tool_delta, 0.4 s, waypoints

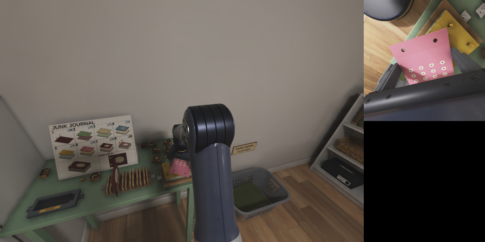R -2 606 524, 0 100 0, -95 1 31, 104. Base. Camera 696, 0 53 85, 100 0 0

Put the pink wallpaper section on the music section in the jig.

R494530500499500586488 B500500500
